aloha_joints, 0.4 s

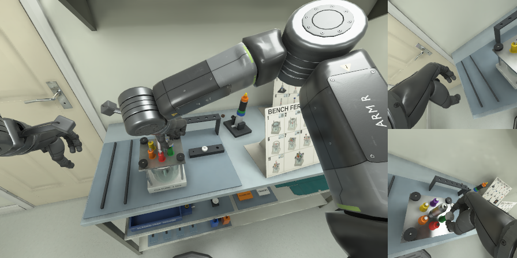R joints 120 10 -109 109 -98 90 -54, 427 -14 1040, 0 0 -100, 86 -50 0, 11, tips 15 28 124, 15 64 125, 7 45 62, -10 42 56, -22 42 51. L joints 132 64 -122 131 70 -70 74, 415 254 1056, 0 0 -100, -100 -8 -1, 40, tips 15 -19 124, 24 -74 126, 6 -74 125, -10 -40 66, -21 -39 59. Torso joints 308. Base. Head -13 41. Camera 88 -16 1404, 71 -16 -68, -22 -98 1
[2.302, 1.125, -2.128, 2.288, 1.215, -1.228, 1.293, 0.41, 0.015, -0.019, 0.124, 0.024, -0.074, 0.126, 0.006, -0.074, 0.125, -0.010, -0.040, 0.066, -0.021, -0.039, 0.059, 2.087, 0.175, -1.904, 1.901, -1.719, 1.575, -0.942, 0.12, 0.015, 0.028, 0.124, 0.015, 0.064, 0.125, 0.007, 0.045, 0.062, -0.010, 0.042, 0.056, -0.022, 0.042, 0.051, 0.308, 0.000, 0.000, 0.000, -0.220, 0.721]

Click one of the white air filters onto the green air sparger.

[2.302, 1.125, -2.128, 2.288, 1.215, -1.228, 1.293, 0.41, 0.015, -0.019, 0.124, 0.024, -0.074, 0.126, 0.006, -0.074, 0.125, -0.010, -0.040, 0.066, -0.021, -0.039, 0.059, 2.076, 0.171, -1.912, 1.896, -1.730, 1.569, -0.938, 0.00, 0.016, 0.042, 0.120, 0.017, 0.052, 0.121, 0.007, 0.044, 0.063, -0.010, 0.042, 0.056, -0.021, 0.042, 0.051, 0.308, 0.000, 0.000, 0.000, -0.217, 0.721]
